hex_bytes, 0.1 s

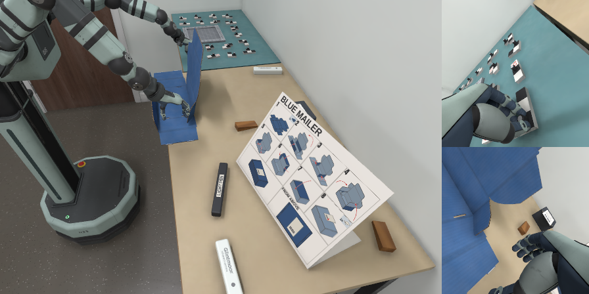R -164 603 760, -1 100 -2, 91 1 42, 62, tips 12 2 104, 18 77 105, 3 77 105, -10 77 103. L -163 707 1424, 3 100 2, -82 4 -57, 3, tips 13 -31 104, 18 -49 106, 3 -44 104, -11 -40 102. Base. Camera 1511, 1 71 70, 100 -1 0

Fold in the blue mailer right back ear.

8008008008008008003A980080080080080080080080080080080080080880C7FA80080A7EEF7C80082880D8027CC80D7FF7EB805800800800800800800
